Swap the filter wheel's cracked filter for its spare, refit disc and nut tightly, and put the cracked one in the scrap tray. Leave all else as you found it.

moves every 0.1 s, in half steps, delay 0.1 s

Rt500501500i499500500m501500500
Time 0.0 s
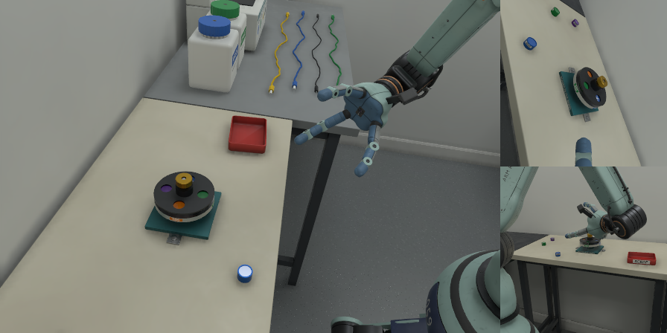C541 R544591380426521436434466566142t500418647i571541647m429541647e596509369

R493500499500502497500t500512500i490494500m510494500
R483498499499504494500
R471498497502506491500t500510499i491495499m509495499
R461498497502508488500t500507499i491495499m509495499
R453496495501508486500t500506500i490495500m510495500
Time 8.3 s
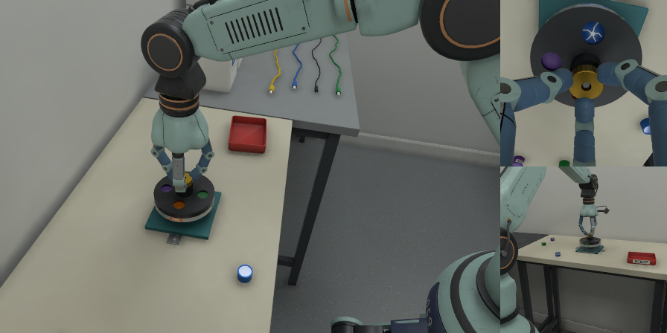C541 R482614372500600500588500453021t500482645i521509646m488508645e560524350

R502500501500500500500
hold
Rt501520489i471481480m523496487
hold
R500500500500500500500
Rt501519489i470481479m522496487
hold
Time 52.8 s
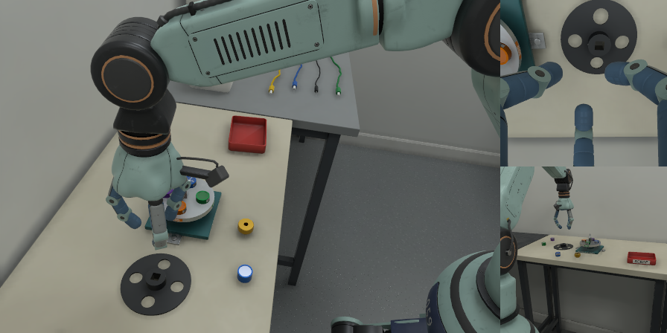C541 R477605340499600500440499420042t500471647i525515646m475515647e560522337

R517492599501464498500
R519498603501464498500
R518502605500464500500
R516506601502464501500
R515516589503466500500
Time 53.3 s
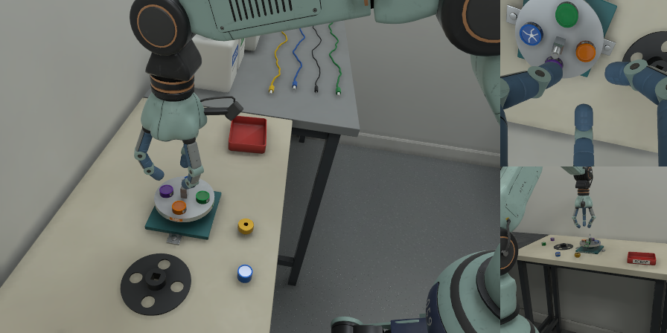C541 R481604367500600499470499405042t500471647i525515646m475515647e563521347

R513536570503474500500
R509554546500486500500
R504556524
R502544507
R502526501
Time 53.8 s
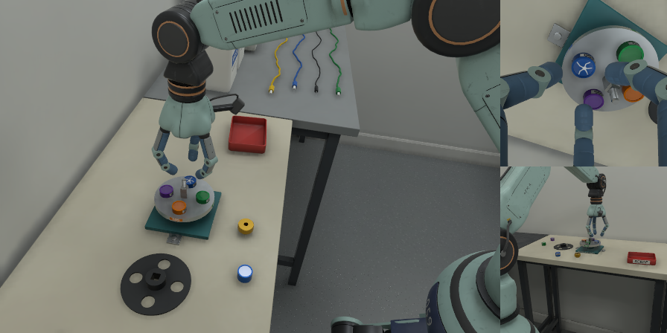C541 R483615381500600499486499401042t500471647i525515646m475515647e561525353

R500508500
hold
hold
R500504500t500503499i497498499m504498498
R500508500t500510497i489493496m512493495
R500512500t500503499i497498499m504497499
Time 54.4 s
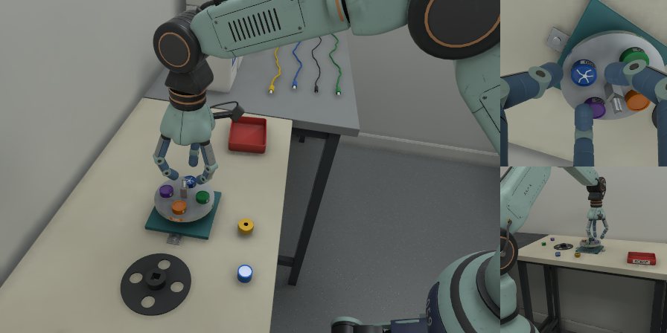C541 R483618381500600499486499401038t500473646i524514646m477513646e560526354

R500516500t500509497i489494496m511493496
R500518500t500500501i499500501m500500501
R500518500t500508497i490494496m510495496
R498514499t500495502i506503503m493504503
R500510500t500495502i507504503
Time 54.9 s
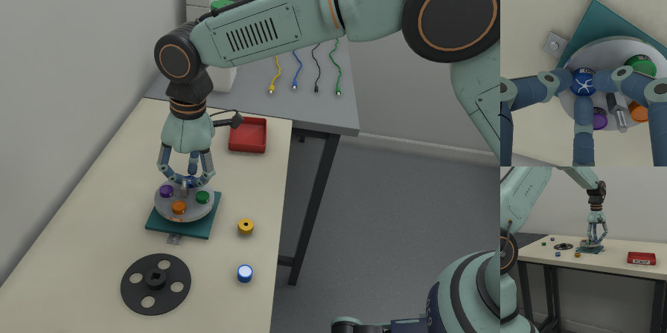C541 R483622381500600499486499401017t500482644i514508643m487508643e559527354

R500510500t500493503i508505504m490506504
R500504500i504503502m495503502
Rt500499500m498501501
Rm499501501
Rt500505500i498499501m504498501
Rt500510500i497499500m504498500
